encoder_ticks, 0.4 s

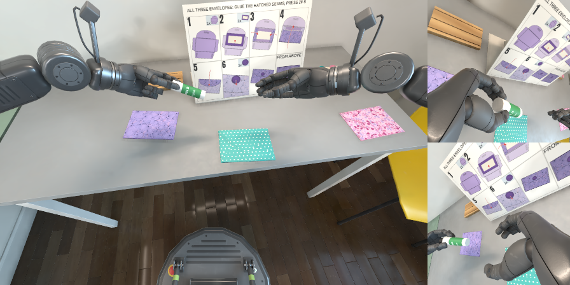R joints 110 67 -106 113 123 -29 67, 496 -129 189, -16 94 -30, 88 1 -47, 58, tips 15 10 125, 21 83 125, 4 83 125, -12 103 121, -28 110 98. L joints 101 60 -93 112 95 -36 101, 522 102 180, -5 -94 -34, -82 -16 56, 17, tips 15 -30 124, 24 -61 125, 7 -63 125, -11 -43 56, -22 -42 51. Torso joints 185. Base. Head 0 49. Camera 148 0 493, 53 0 -85, 0 -100 0
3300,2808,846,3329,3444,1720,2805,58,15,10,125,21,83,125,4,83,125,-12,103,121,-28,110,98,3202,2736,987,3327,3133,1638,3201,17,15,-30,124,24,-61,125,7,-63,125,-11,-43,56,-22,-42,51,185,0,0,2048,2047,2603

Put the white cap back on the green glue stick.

3354,2799,833,3304,3397,1621,2685,58,15,11,125,21,83,125,4,83,125,-12,96,121,-28,105,102,3270,2761,964,3279,3126,1485,3054,1,18,-50,117,22,-50,122,6,-54,122,-11,-43,55,-21,-42,51,186,0,0,2048,2048,2602
